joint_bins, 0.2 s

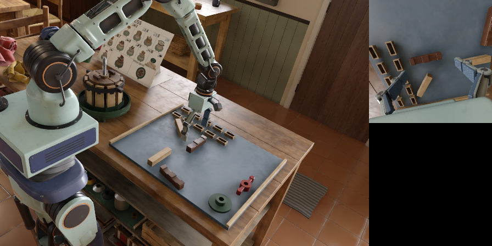R joints 14 51 -7 95 10 36 60, 519 -166 84, -2 2 -100, -100 -7 2, 134. Torso joints 457. Base. Camera -375 -702 830, 69 45 -56, 63 -77 15

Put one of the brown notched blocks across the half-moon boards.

130 135 127 117 130 132 132 248 128 128 128 128
